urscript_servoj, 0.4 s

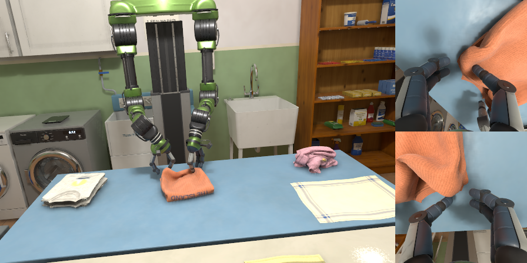R joints -9 5 87 39 -84 101, 496 -87 892, 0 0 -100, -5 -100 0, 30, tips 0 -24 145, 12 23 147, -12 23 146. L joints -17 0 93 14 -55 158, 507 68 892, 0 0 -100, 82 -57 0, 40, tips 0 29 145, 12 -29 146, -12 -28 146. Torso joints 768. Base. Camera 1710 -66 1458, -94 12 -31, 14 99 -6
servoj([-0.1543, 0.0891, 1.5251, 0.6833, -1.4675, 1.7549]) # right
rq_move(194) # right
set_thumb([0.000, -0.024, 0.145]) # right
set_index([0.012, 0.023, 0.147]) # right
set_middle([-0.012, 0.023, 0.146]) # right
servoj([-0.2968, 0.0036, 1.6226, 0.2447, -0.9600, 2.7575]) # left
rq_move(173) # left
set_thumb([0.000, 0.029, 0.145]) # left
set_index([0.012, -0.029, 0.146]) # left
set_middle([-0.012, -0.028, 0.146]) # left
set_torso([0.768])
set_base([0.000, 0.000, 0.0000])

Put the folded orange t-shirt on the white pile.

servoj([-0.1619, -0.0395, 1.6822, 0.6605, -1.4105, 1.8775]) # right
servoj([-0.3097, -0.0998, 1.7419, 0.2325, -0.9746, 2.7780]) # left
set_thumb([0.000, 0.029, 0.146]) # left
set_index([0.012, -0.028, 0.146]) # left
set_base([0.000, 0.000, -0.0002])
